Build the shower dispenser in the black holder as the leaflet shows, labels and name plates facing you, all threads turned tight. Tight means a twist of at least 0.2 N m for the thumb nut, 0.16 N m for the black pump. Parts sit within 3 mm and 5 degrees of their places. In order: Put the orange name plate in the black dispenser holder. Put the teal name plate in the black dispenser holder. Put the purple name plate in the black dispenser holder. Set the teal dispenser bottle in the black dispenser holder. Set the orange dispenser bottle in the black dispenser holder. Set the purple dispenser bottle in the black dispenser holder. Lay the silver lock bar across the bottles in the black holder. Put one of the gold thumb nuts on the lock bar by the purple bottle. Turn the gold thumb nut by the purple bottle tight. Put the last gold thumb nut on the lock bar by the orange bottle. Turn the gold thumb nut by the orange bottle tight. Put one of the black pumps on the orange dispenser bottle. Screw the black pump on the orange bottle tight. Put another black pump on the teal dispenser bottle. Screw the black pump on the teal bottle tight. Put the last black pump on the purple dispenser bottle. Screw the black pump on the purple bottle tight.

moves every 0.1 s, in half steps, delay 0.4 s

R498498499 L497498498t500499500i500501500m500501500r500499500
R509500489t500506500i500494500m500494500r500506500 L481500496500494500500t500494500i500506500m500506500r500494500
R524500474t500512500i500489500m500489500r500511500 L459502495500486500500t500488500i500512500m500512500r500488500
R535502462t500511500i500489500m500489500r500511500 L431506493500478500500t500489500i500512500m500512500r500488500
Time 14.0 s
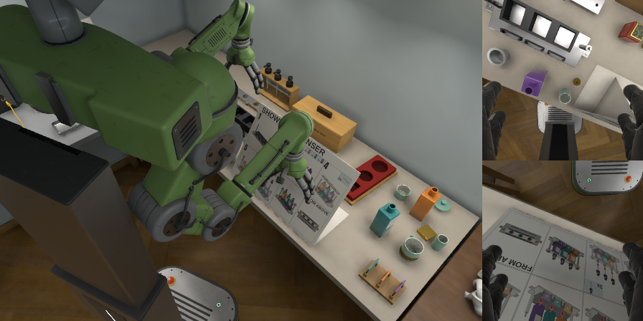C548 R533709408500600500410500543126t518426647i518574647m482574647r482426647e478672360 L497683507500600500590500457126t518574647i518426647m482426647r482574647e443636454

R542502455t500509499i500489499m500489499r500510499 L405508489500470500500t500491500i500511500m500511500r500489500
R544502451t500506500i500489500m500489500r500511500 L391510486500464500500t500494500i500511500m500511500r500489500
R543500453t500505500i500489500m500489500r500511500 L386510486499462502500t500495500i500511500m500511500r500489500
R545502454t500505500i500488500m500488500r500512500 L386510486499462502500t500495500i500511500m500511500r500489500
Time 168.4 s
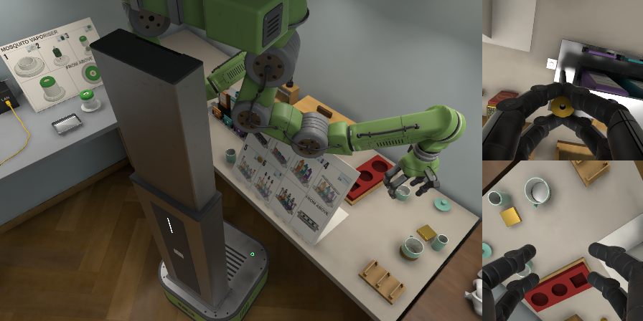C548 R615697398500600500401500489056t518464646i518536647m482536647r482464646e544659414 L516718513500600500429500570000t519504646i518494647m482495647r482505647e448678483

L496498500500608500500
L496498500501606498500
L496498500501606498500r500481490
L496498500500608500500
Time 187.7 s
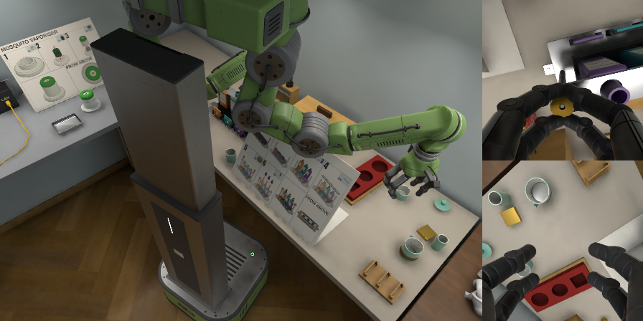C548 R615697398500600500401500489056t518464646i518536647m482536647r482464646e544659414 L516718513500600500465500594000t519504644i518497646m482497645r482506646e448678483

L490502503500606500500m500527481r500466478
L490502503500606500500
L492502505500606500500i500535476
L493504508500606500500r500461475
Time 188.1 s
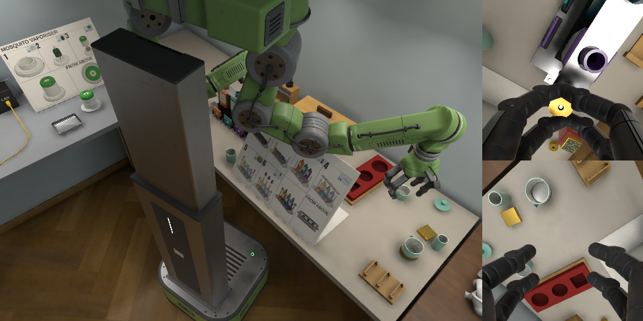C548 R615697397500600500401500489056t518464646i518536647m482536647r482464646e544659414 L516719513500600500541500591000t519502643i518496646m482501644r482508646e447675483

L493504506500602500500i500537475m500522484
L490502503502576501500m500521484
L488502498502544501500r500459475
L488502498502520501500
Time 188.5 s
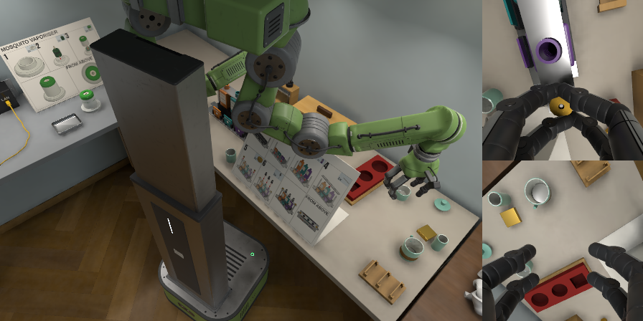C548 R615697397500600500401500489056t518464646i518536647m482536647r482464646e543659414 L517718513500600499593500537000t520500642i518494647m482506642r482513648e447672483

L489502500500508500500
hold
Li500537474
Lt499487492i500536474m500521484
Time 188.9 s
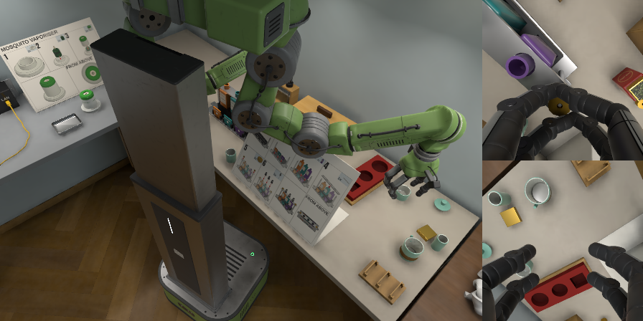C548 R615697397500600500401500489056t518464646i518536647m482536647r482464646e543659414 L517718513500600500600500492000t519499642i518494648m482506642r482513648e447670483

L493502502502502501500t499496497i500525483m500510492r500471484
L491502501502506501500t499513503i500501495m500488502r500494495
L491502501500506500500t499525505i500483498m500471504r500511498
L493502502500504500500t500524505i500478500m500468506r500513499
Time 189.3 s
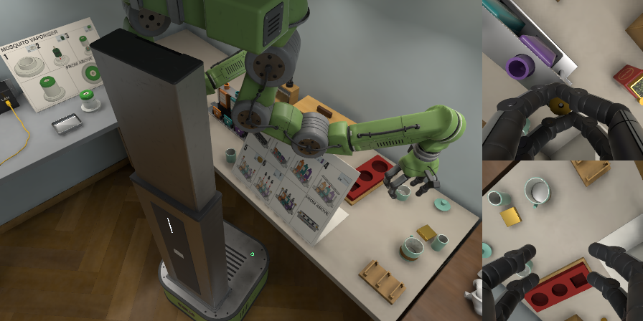C548 R615697397500600500401500489056t518464646i518536647m482536647r482464646e544659414 L517717512500600500599500490000t519499641i518493648m482505642r482513648e447670483

Lt500519503i500475501m500465507
L496502500500498500500t500506501i500488501m500477503
L500498500500494500500i500497500m500495500
L500498500500486500500i500502500m500503500
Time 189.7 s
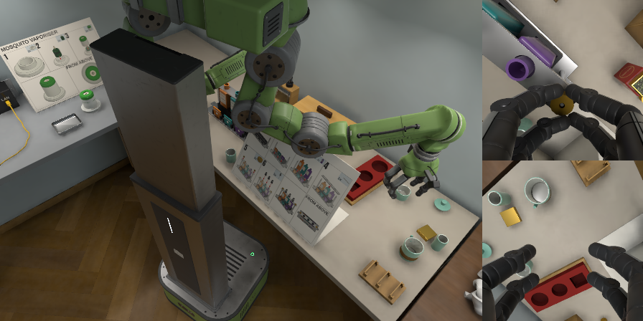C548 R615697397500600500401500489056t518464646i518536647m482536647r482464646e544659414 L516717512500600500599500486012t518516645i518488645m482497641r482516646e446670482

L498498499500452500500m500506500r500501500e498494499
L496498499500414500500i500502500
L496500499500396500500
L496500499500394500500
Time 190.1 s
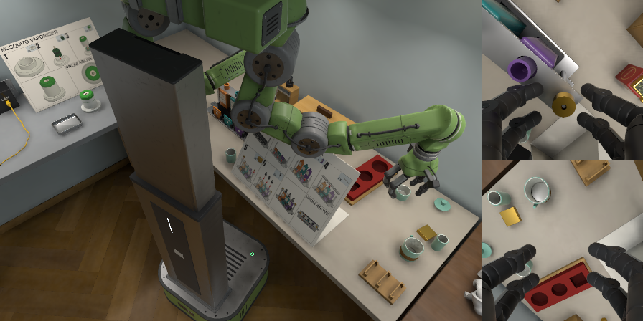C548 R615697398500600500401500489056t518464646i518536647m482536647r482464646e544659414 L516718513500600500599500489039t519527647i518472646m482469647r482525646e446670482

L497498501501396498500
L498498499500394500500
L498500499500394500500
L498500499500394500500
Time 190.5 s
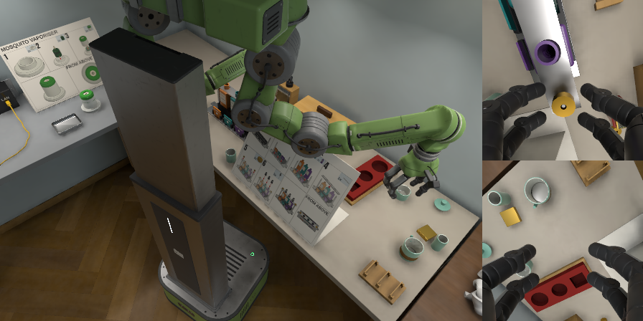C548 R615697397500600500401500489056t518464646i518536647m482536647r482464646e544659414 L516718513500600500587500549037t518526647i518474646m482474647r482526646e447671483

L498498499500394500500
L498498499500396500500
L498500499500396500500
L498500499500394500500
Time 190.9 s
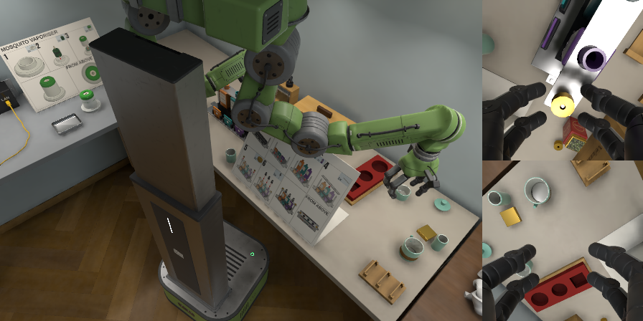C548 R615697398500600500401500489056t518464646i518536647m482536647r482464646e544659414 L516718513500600500527500596037t518526647i518474646m482474647r482526646e447674483

L496500500500394500500
L496498499500394500500
L498498499500394500500
L498500499498394499500
